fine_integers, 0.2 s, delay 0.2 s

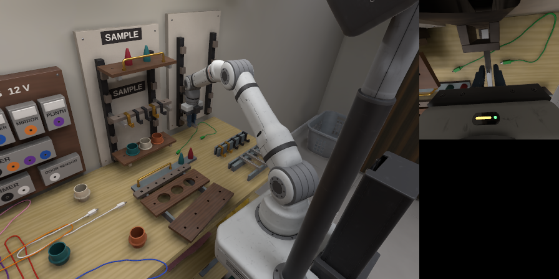R 726 -163 108, 0 0 -100, 9 -100 0, 19. Base. Camera -169 586 793, 59 -59 -55, -67 -74 8
72634,-16292,10800,31342,1346,16,1895,0,0,0

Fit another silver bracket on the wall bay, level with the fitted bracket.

71871,-16641,14708,31347,1372,4,1895,4,0,-1
